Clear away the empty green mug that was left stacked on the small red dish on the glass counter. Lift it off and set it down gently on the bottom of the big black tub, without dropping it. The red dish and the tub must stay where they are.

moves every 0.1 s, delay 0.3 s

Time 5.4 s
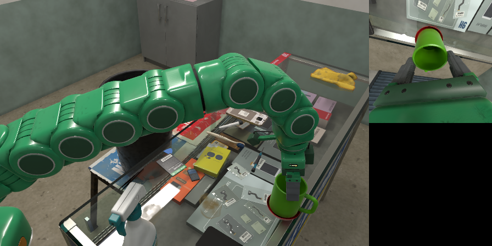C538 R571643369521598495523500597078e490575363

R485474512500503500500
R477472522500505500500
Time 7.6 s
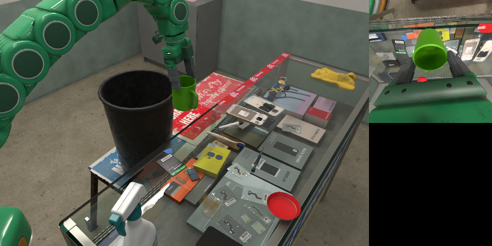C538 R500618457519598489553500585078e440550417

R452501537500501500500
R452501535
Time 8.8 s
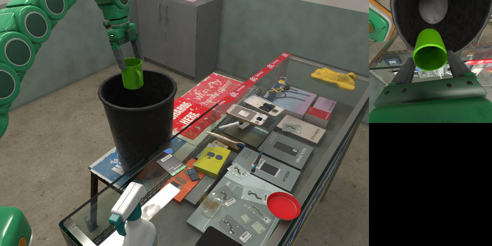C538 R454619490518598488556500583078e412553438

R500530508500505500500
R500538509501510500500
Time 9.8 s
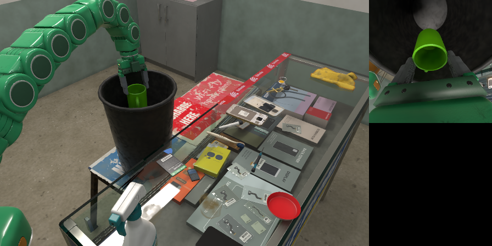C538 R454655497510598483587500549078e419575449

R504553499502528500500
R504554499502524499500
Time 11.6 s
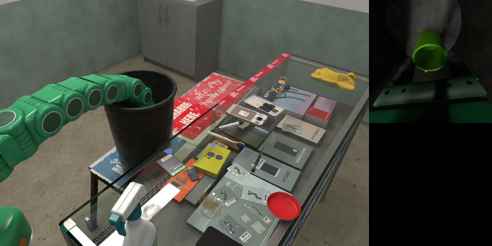C538 R456734497496599485597500474078e431628459

R500503500
R500504500
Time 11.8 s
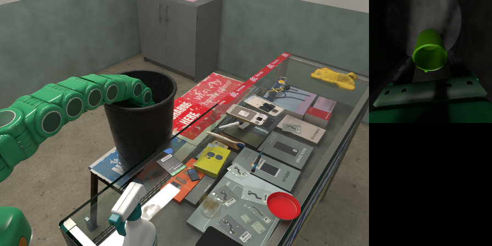C538 R456734497496599485597500474078e431628459

R500504500
R500503499
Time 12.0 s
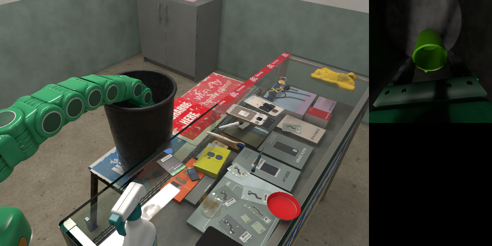C538 R456735497496599485597500474078e431629459

R500503500
R500503500
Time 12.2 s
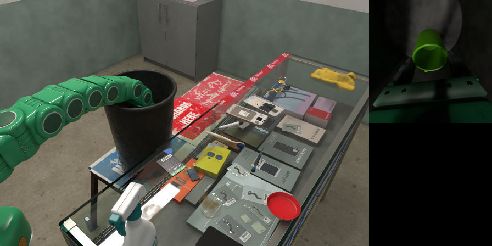C538 R456736497496599485597500474078e431630459

R500502500
R500501500
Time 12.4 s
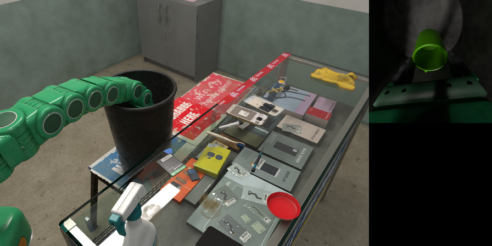C538 R456737497496599485597500474078e432630459

R500502500
R500503500
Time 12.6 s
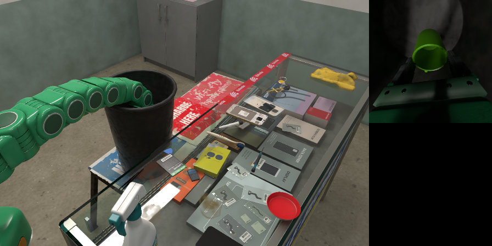C538 R456738497496599485597500474078e432631459

R500502500
R500499500
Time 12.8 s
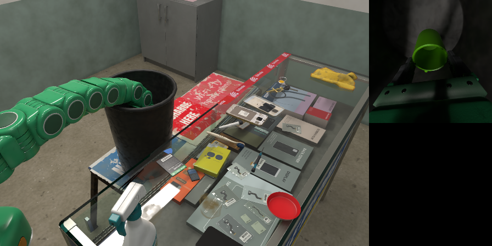C538 R456738497496599485597500474078e432631459

hold
hold
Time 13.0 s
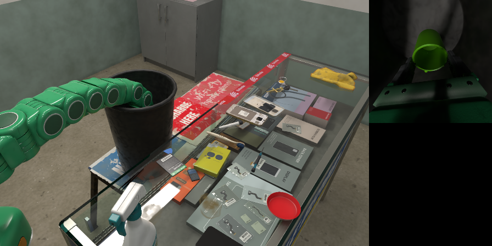C538 R456738497496599485597500474078e432632460

hold
hold
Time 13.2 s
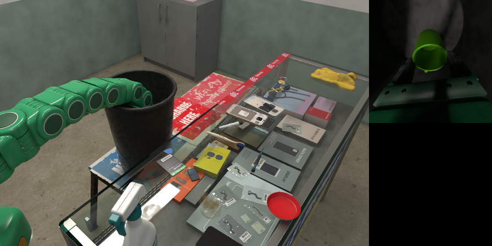C538 R456738497496599485597500474078e432631460

hold
R500501501
R501502502
R500501502
hold
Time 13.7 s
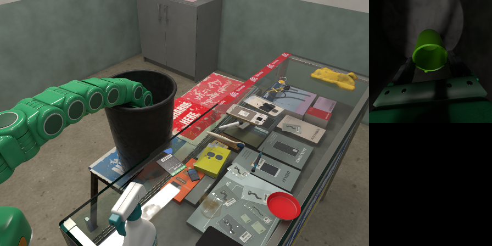C538 R456738497496599485597500474078e432632460

hold
hold
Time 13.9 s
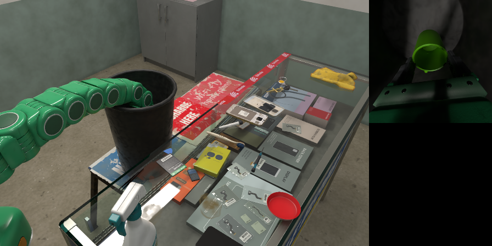C538 R456739497496599485597500474078e432632460

R500501500500500501516
hold
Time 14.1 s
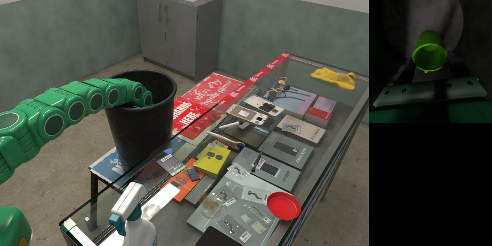C538 R456739497496599485597499474078e431632460

hold
hold
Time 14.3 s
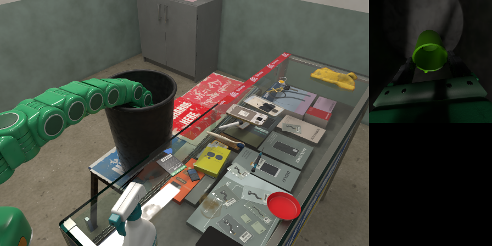C538 R456739497496599485597499474078e431632460

R500495500
R500487500
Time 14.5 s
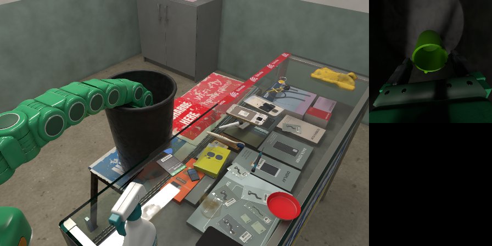C538 R456739497496599485597500474094e432633460

R500476500
R500466500
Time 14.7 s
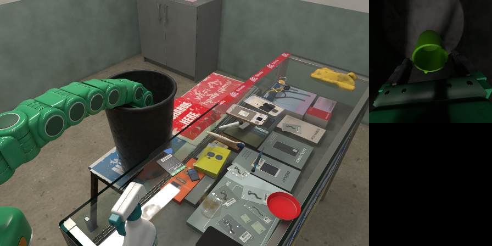C538 R456739497496599485597500474094e432633460

R500457501501500500500
R500448502503499499500
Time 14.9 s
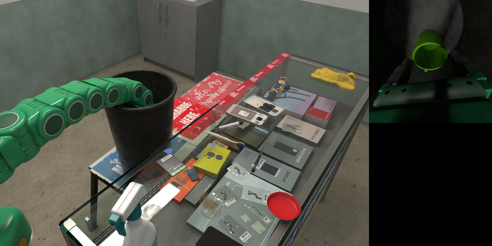C538 R456737497496599485597500474094e432631460

R500440504506498498500
R500439504507498499500
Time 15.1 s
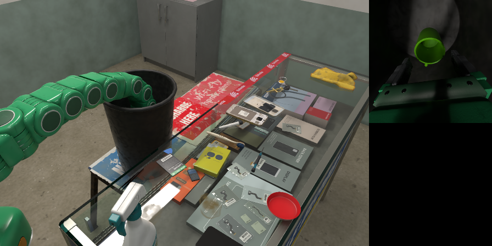C538 R456727497496599486597500474094e431620458

R501438505508498499500
R501438505508498498500
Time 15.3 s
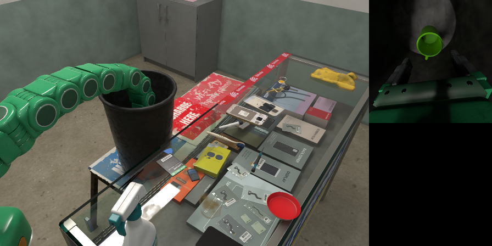C538 R456718498497599488597500475094e430614457

R500439504509498498500
R501438505510498498500
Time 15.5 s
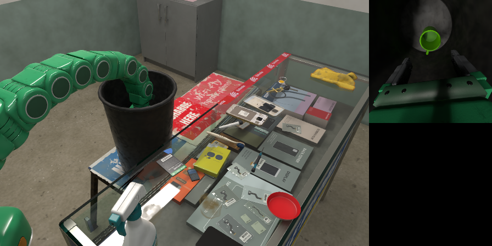C538 R456702499499600495597500477094e428595451

R501439504510498498500
R501438503510498499500
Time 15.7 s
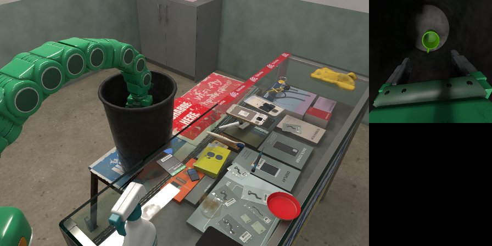C538 R456688500501600502598500478094e426584446

R501439503509498499500
R501438503508498499500
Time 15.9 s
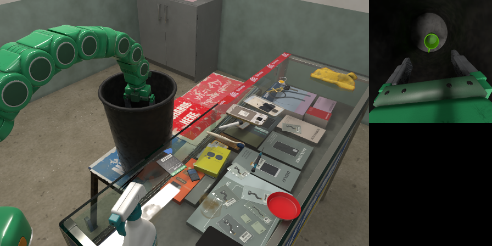C538 R456675501502599510598500480094e424573441

R501442502507498499500
R501445502507498499500
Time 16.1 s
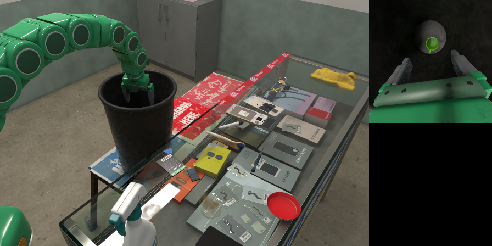C538 R456661501503598518598500481094e423564435

R500456502505499499500
R500467502503499500500
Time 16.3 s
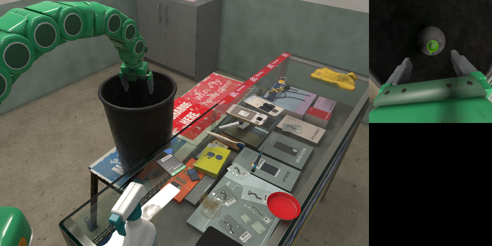C538 R456648502504597524599500483094e421556430

R500479501
R500492500500500500500
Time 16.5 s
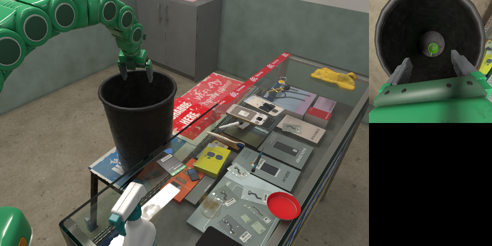C538 R456637502504596529599500484094e420551427

hold
hold
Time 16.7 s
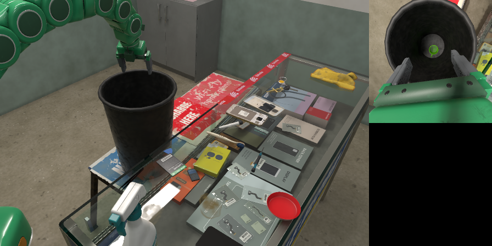C538 R457630503504595531599500485094e420549426

hold
hold
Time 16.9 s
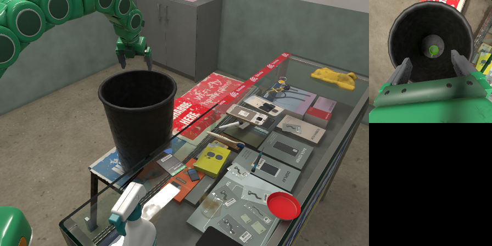C538 R457629503505595530599500485094e420549426

hold
hold
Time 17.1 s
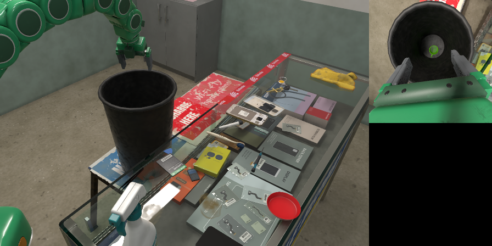C538 R457629503505595530599500485094e420549426

hold
hold
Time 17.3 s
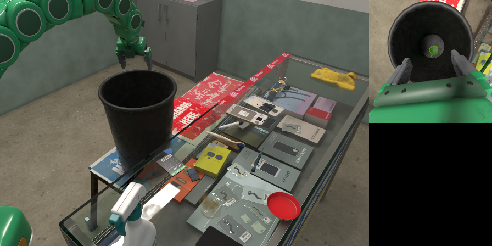C538 R457629503504595530599500485094e420549426

hold
hold
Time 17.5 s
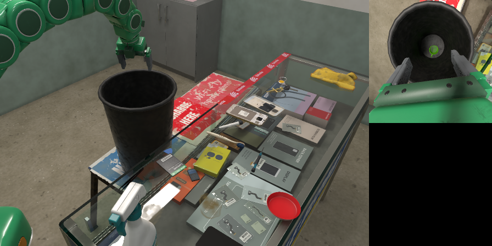C538 R457629503504595530599500485094e420549426

hold
hold
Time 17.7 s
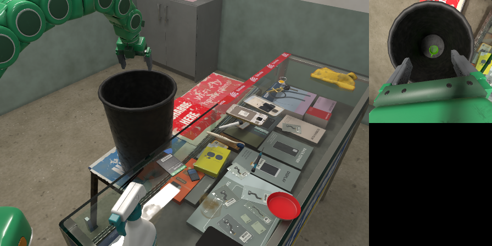C538 R457629503504595530599500485094e420549426

done
